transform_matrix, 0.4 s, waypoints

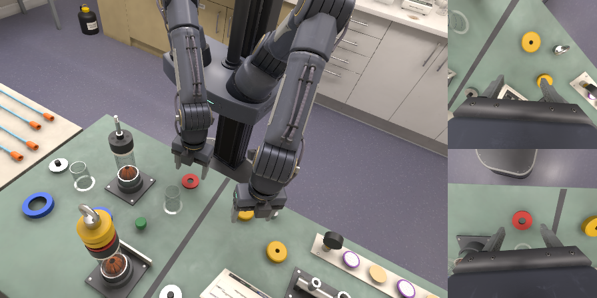R 423 198 66, 0 -1 -100, -28 96 -1, 76. L 465 437 130, 0 -1 -100, -71 71 -1, 78. Camera 824 531 762, -58 -34 -74, -61 78 12
right matrix: -0.960 -0.281 0.001 0.423 -0.281 0.960 -0.008 0.198 0.001 -0.008 -1.000 0.066; gripper: 0.076
left matrix: -0.705 -0.709 0.004 0.465 -0.709 0.705 -0.009 0.437 0.003 -0.009 -1.000 0.130; gripper: 0.078

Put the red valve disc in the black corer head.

right matrix: -0.960 -0.281 0.002 0.423 -0.281 0.960 -0.006 0.197 0.000 -0.006 -1.000 0.067
left matrix: -0.545 -0.838 0.008 0.439 -0.838 0.545 -0.005 0.535 0.000 -0.010 -1.000 0.071
